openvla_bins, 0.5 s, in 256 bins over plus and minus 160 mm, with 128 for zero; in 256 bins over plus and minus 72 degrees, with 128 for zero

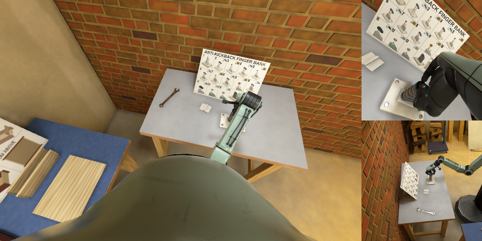R 317 -59 901, 1 54 84, 37 -78 49, 8, tips 23 37 129, 23 76 131, 8 52 85, -13 49 75. Base. Camera 1709, 0 -53 -85

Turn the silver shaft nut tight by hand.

128 127 128 128 107 95 18 128 128 128 128 128 128 128 128 131 128 128 130 128 128 128
